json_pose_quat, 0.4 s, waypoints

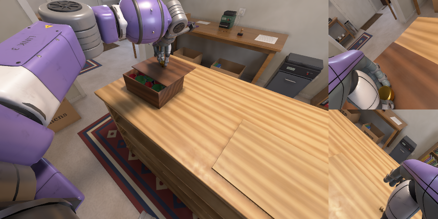R 346 -340 290, 0 0 -100, 100 0 0, 96, tips 15 -12 123, 21 106 124, 4 106 125, -13 107 122. L 665 334 173, 1 -1 -100, -49 -87 0, 23, tips 15 -27 124, 24 -64 126, 7 -65 125, -10 -35 64. Base. Head 30 48. Camera 165 39 459, 58 34 -74, 50 -87 0
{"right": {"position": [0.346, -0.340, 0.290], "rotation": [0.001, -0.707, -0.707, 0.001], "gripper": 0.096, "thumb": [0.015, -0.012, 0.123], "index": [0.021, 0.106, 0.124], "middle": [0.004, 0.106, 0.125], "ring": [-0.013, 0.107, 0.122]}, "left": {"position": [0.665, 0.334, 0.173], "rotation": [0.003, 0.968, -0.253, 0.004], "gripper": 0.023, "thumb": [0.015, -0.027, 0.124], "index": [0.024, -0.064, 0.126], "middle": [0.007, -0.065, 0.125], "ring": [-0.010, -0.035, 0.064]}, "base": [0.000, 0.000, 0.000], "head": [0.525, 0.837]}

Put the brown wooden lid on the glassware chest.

{"right": {"position": [0.345, -0.340, 0.290], "rotation": [0.001, -0.707, -0.707, 0.000]}, "left": {"position": [0.665, 0.334, 0.174], "rotation": [0.002, 0.968, -0.252, 0.003], "gripper": 0.008, "thumb": [0.017, -0.047, 0.118], "index": [0.022, -0.054, 0.122], "middle": [0.006, -0.055, 0.121]}, "base": [0.004, -0.008, 0.078]}
